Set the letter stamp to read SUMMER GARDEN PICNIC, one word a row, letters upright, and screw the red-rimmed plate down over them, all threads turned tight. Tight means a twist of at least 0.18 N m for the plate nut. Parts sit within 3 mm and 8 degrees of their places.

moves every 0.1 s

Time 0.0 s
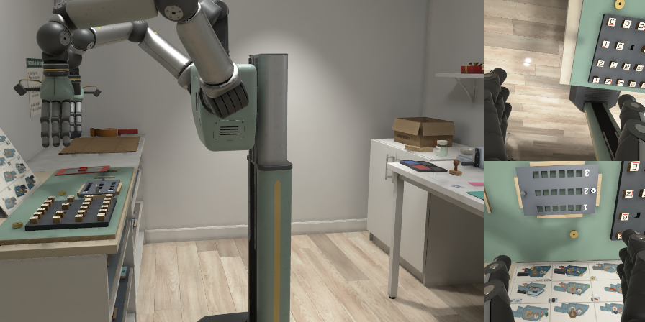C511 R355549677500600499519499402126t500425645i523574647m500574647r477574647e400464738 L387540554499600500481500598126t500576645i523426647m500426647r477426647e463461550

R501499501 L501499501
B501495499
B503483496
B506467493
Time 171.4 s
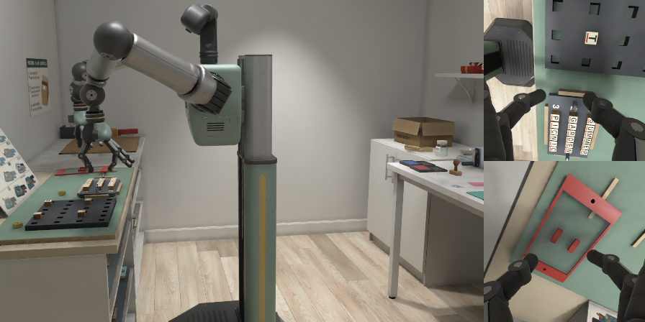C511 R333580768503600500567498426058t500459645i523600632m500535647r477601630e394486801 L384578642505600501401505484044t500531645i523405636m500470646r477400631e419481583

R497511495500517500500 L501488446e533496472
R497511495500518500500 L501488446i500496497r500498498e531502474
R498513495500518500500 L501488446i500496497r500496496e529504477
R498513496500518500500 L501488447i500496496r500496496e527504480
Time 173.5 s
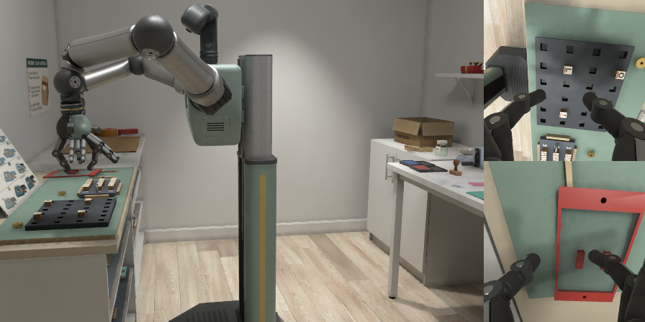C511 R330594765505600498513498401057t500462645i523600632m500537646r477601630e389496799 L384567593505600501401505484044t500531645i523397629m500470646r477398629e446481563

R497499492500503500500
R492499483500506500500
R490499478500507500500
R490499478501507501500
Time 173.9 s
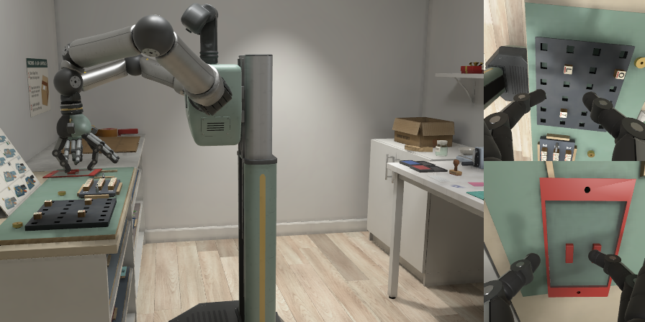C511 R327594759505600498506498400057t500462645i523600632m500537646r477601630e386496794 L384567593505600501401505484044t500531645i523397629m500470646r477398629e446481563

R492500481501506501500
R495500487500505500500
R497499494e495499489
R500499498
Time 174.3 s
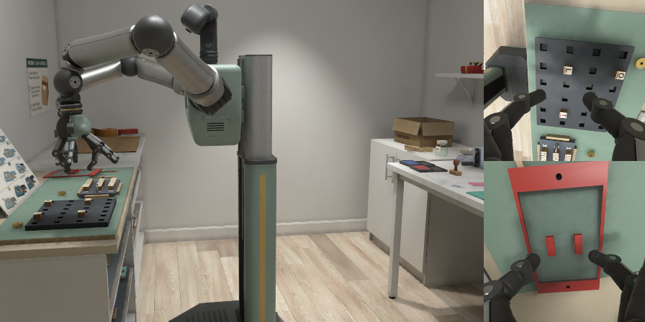C511 R324594753505600498499498400057t500462645i523600632m500537646r477601630e383496789 L384567593505600501401505484044t500531645i523397629m500470646r477398629e447481563

R501499500
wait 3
R501499501
hold
R501499501
hold
hold
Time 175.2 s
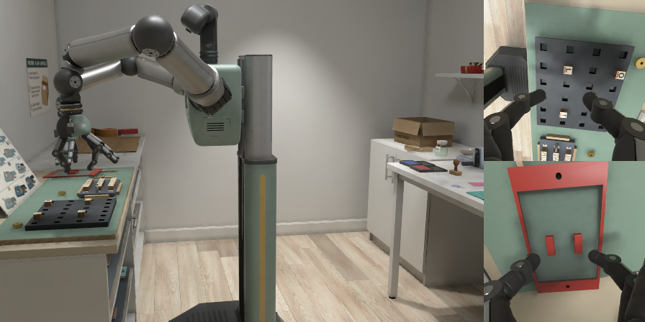C511 R324594753504600498499498400057t500462645i523600632m500537646r477601630e383496789 L384567593505600501401505484044t500531645i523397629m500470646r477398629e447481563

R501505501
R501511500
R502513500
R502511500
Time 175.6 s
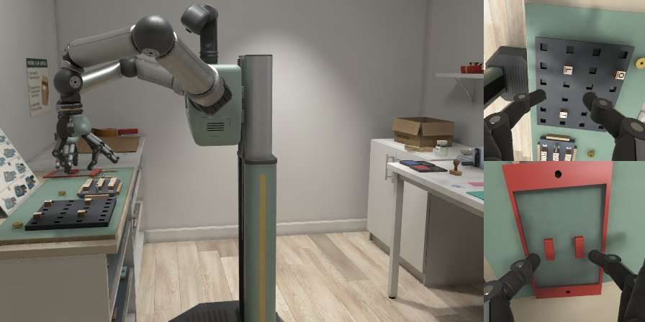C511 R324598753505600498499498400057t500462645i523600632m500537646r477601630e382498789 L384567593505600501401505484044t500531645i523397629m500470646r477398629e447481563

R502509500
R501506500
R501503501
hold
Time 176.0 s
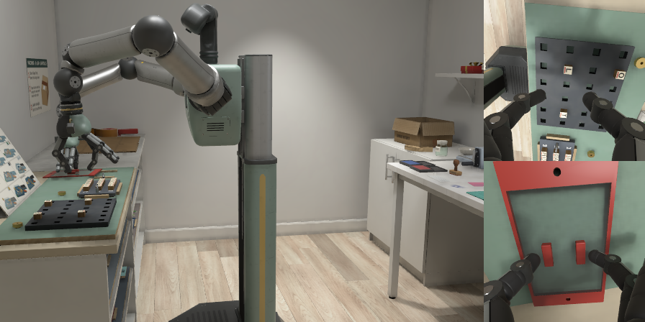C511 R324601753504600498499498400057t500462645i523600632m500537646r477601630e382500789 L384567593505600501401505484044t500531645i523397629m500470646r477398629e447481563

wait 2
Rt500503500i500503497m500497500
Rt500505500m500495500
R501499500t500505500
Rt500505500m500495500
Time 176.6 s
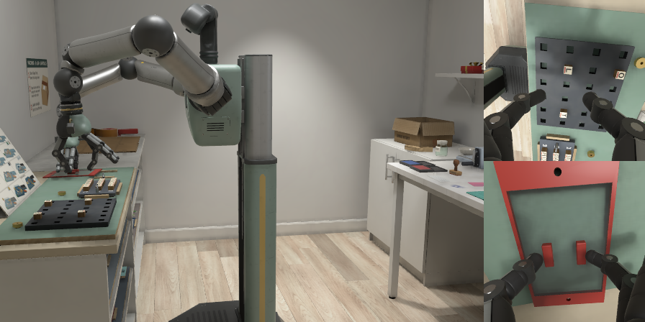C511 R324601753504600498499498400049t500465645i523599632m500533646r477601630e382500789 L384567593505600501401505484044t500531645i523397629m500470646r477398629e447481563

Rt500505500m500495500
Rt500505500m500495500
Rt500505499i500503497m500494499r500501499
Rt500505498i500502498m500492498r500499500
Rt500507498i500501499m500491498r500499501
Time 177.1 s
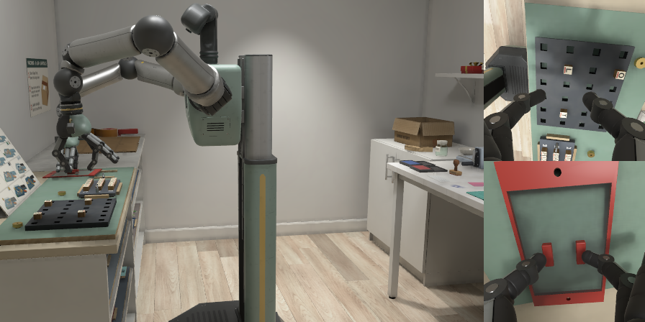C511 R324600753504600498499498400040t500470644i523598633m500528646r477599632e382500789 L384567593505600501401505484044t500531645i523397629m500470646r477398629e447481563

Rt500506499i500501499m500492499r500499501
R501499501t500505500i500501499m500492499
Rt500505499i500501499m500491498r500499500
Rt500505499i500501499m500491497r500498501
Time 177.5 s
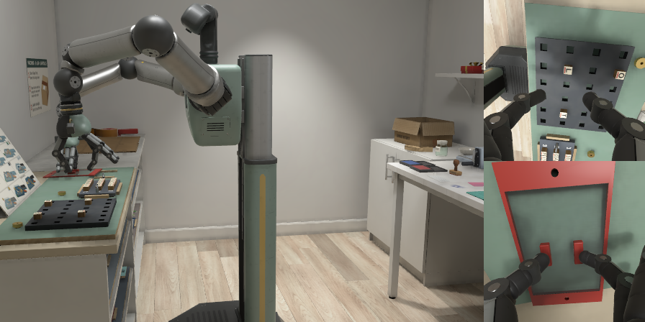C511 R324600753504600498499498400034t500473644i523596635m500525646r477598633e382500789 L384567593505600501401505484044t500531645i523397629m500470646r477398629e447481563

R501499501i500501499m500490497
Rt500506499i500501499m500489497r500495504
R501498500t500507498i500501499m500487496r500495504
Rt500508498m500486496r500494504
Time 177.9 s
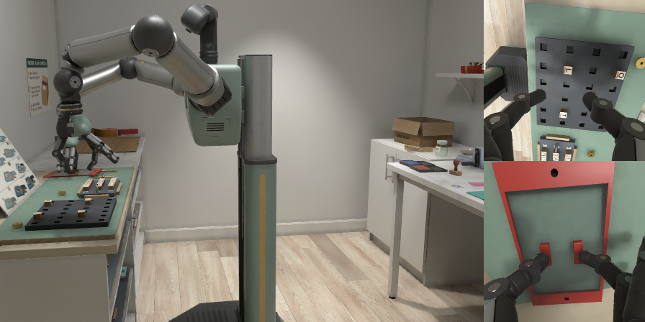C511 R324600753504600498499498400034t500473644i523593637m500525646r477593637e382500789 L384567593505600501401505484044t500531645i523397629m500470646r477398629e447481563

R501497500t500509497m500485495
R501496500t500510497i500502498m500484495r500497502
R501495500t500511497m500483494r500497502
Rt500512497i500502498m500481494
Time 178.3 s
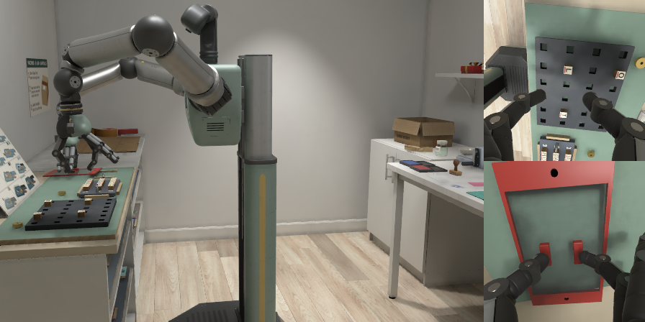C511 R324599753504600498499498400034t500473644i523591639m500525646r477589639e382499789 L384567593505600501401505484044t500531645i523397629m500470646r477398629e447481563

Rt500513496i500503498m500480493r500497502
Rt500514496i500503498m500479492r500497502
R501498501t500515495m500478491
Rt500516495i500501499m500477491r500497501
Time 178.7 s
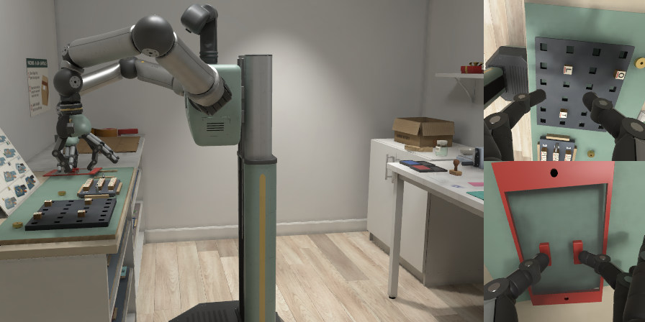C511 R324599753504600498499498400034t500473644i523593637m500524646r477586641e382499789 L384567593505600501401505484044t500531645i523397629m500470646r477398629e447481563

R501495500m500475490r500498501
R501488500t500517494i500499501m500474489r500497501
R502480499500496501500t500518494i500497502m500473489r500498501
R503475497500490501500t500519493i500496503m500472488r500497501
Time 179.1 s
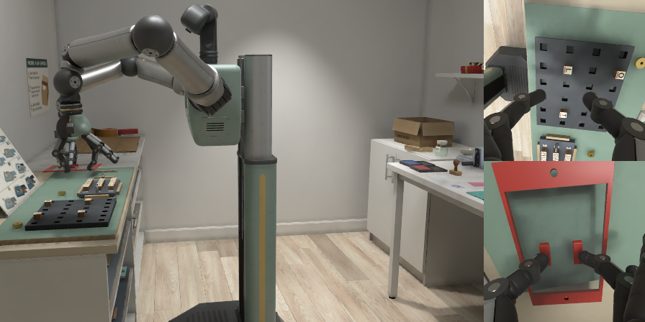C511 R324593752504600498503498400034t500473644i523591639m500524646r477583642e383497789 L384567593505600501401505484044t500531645i523397629m500470646r477398629e447481563

R507474492500485500500t500520493i500497502m500471487r500498501
R512477485500482500500t500521493m500470487r500497501
R517483479500481500500t500522492m500469486r500498501e502484492
R519490475500481500500
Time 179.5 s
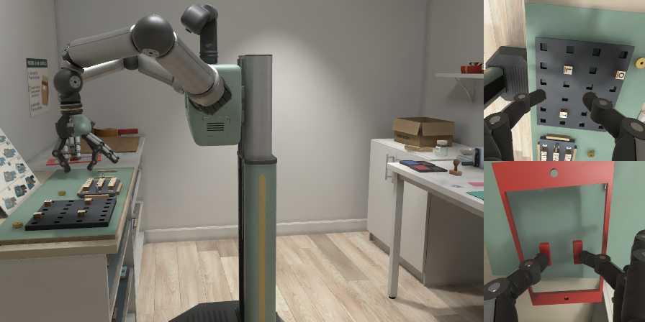C511 R330585745504600499530498405034t500473644i523586642m500524646r477580644e385490788 L384567593505600501401505484044t500531645i523397629m500470646r477398629e447481563

R520496474500481500500m500468485r500498501
R520498474500480501500
R520499475500481501500
R521499474499481500500
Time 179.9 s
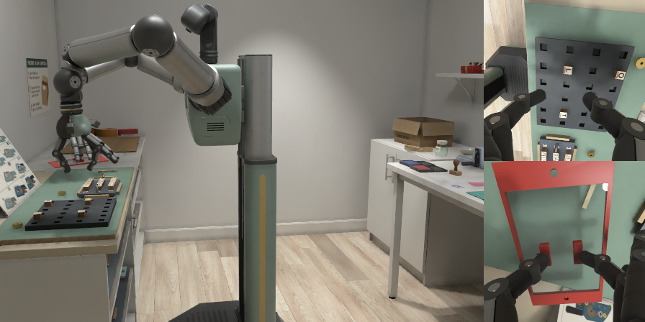C511 R338585734503600500556499417034t500473644i523586642m500524646r477579644e384487785 L384567593505600501401505484044t500531645i523397629m500470646r477398629e446481563

R521499473499481500500
R520498474499481500500
R520498474499481500500e497493484
R520499474500481500500
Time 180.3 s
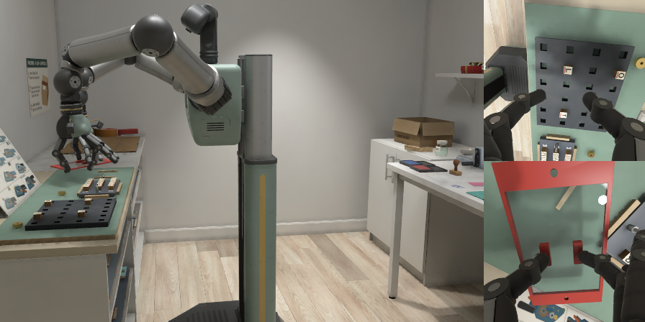C511 R346585722502600500578498437034t500473644i523586642m500524646r477579644e384485780 L384567593505600501401505484044t500531645i523397629m500470646r477398629e446480563

R520499475500481500500
R521498474499481500500
R521498474499481500500
R520498474499481500500
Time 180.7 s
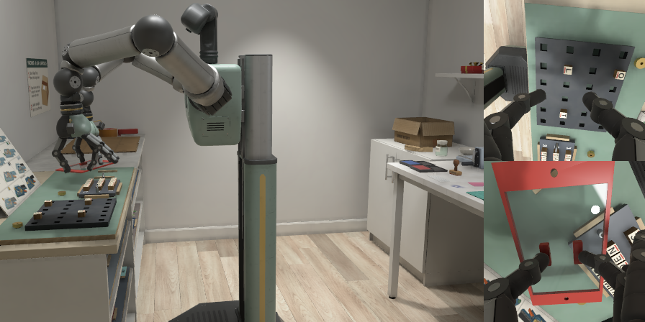C511 R355584710502600501592498462034t500473644i523586642m500524646r477579644e382483774 L384567593505600501401505484044t500531645i523397629m500470646r477398629e446480563

R520499474499481500500
R520499474499481500500e499494478
R520499475499481500500
R520498476499482500500
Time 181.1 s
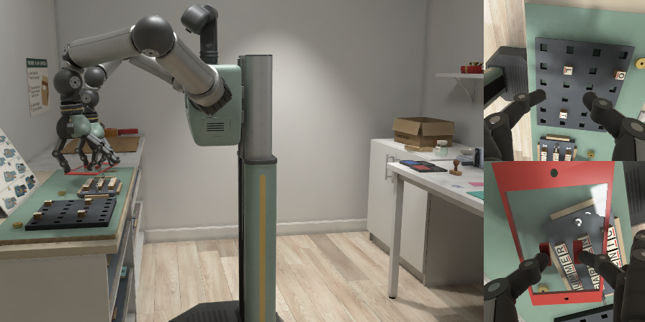C511 R363584699502600500599498490034t500473644i523586642m500524646r477579644e382480765 L384567593505600501401505484044t500531645i523397629m500470646r477398629e446481563

R519499477499483500500
R517500479500484500500
R515500482500487500500
R512501485499490500500
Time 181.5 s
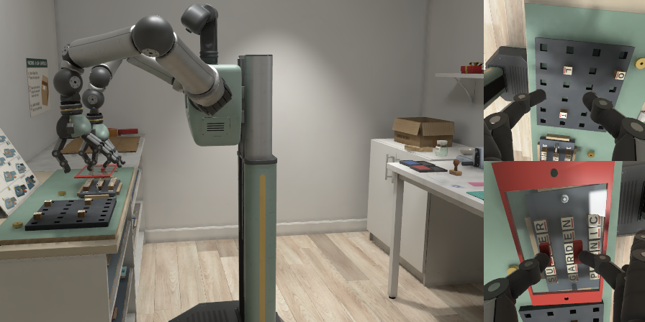C511 R370585689502600500599498512034t500473644i523586642m500524646r477579644e381479756 L384567593505600501401505484044t500531645i523397629m500470646r477398629e446481564

R509502489499493500500
R507503494
R504503497
hold
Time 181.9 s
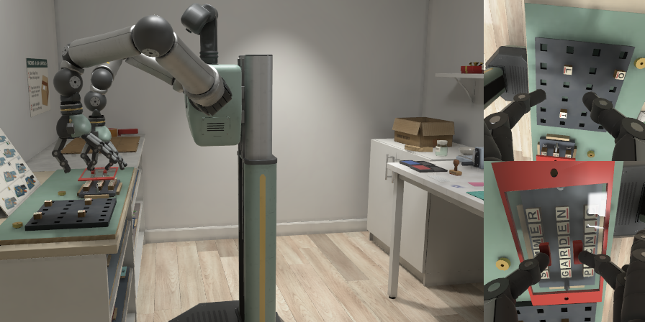C511 R372587686502600500599498516034t500473644i523586642m500524646r477579644e381480753 L384567593505600501401505484044t500531645i523397629m500470646r477398629e446481564

hold
hold
R502500499
R504501496500501501500
R505502495
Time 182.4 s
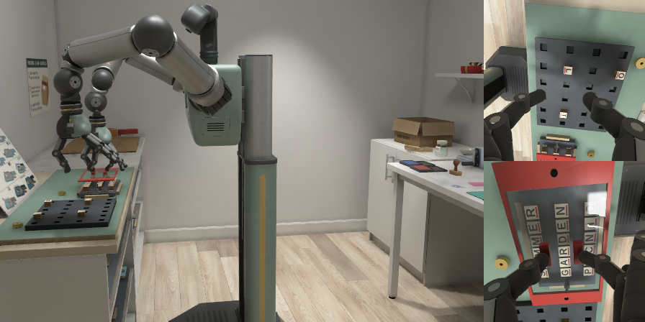C511 R373587685501600500599499516034t500473644i523586642m500524646r477579644e380481752 L384567593505600501401505484044t500531645i523397629m500470646r477398629e446481564

R504502496
hold
hold
hold
